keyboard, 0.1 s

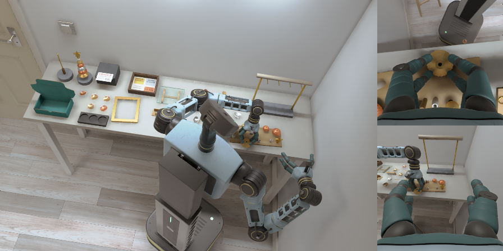R 581 1335 682, 3 34 94, 100 0 -3, 112, tips 19 -66 131, 19 66 131, -19 66 131, -19 -66 131. L 423 1576 908, -9 93 -36, -97 0 24, 27, tips 19 22 131, 19 -22 131, -19 -22 131, -19 22 131. Base. Camera 1608, 5 85 53, 100 -6 0

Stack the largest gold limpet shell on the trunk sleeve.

L> a1 s2 z3 thumb 0 3 0 index 0 -3 0 middle 0 -4 0 ring 0 3 0
